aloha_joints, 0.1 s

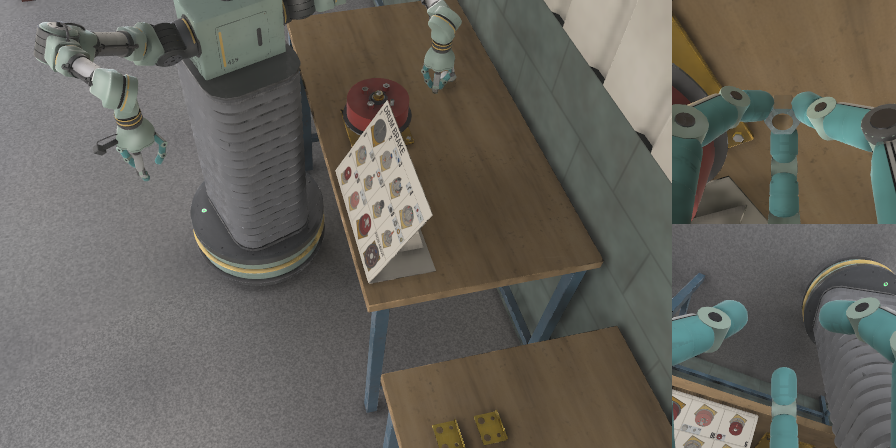R joints 153 53 -145 90 -94 112 5, 443 -428 324, 1 0 -100, -93 36 0, 50, tips 0 -33 147, 28 16 147, -28 17 146. L joints 110 80 -108 101 -123 112 63, 405 505 137, 1 1 -100, 19 98 1, 13, tips 0 14 146, 13 -8 146, -12 -7 146. Torso joints 336. Base. Camera 1621 -579 1518, -52 31 -80, 51 86 0
[1.927, 1.396, -1.877, 1.763, -2.150, 1.950, 1.100, 0.09, 0.000, 0.014, 0.146, 0.013, -0.008, 0.146, -0.012, -0.007, 0.146, 2.667, 0.930, -2.532, 1.565, -1.644, 1.948, 0.082, 0.35, 0.000, -0.033, 0.147, 0.028, 0.016, 0.147, -0.028, 0.017, 0.146, 0.336, 0.000, 0.000, 0.000]

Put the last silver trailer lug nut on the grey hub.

[1.972, 1.359, -1.868, 1.890, -2.129, 1.996, 1.615, 0.00, 0.000, -0.003, 0.137, -0.008, 0.005, 0.132, 0.010, 0.006, 0.131, 2.668, 0.929, -2.532, 1.563, -1.643, 1.950, 0.081, 0.35, 0.000, -0.034, 0.147, 0.029, 0.016, 0.147, -0.028, 0.017, 0.147, 0.335, 0.000, 0.000, 0.000]
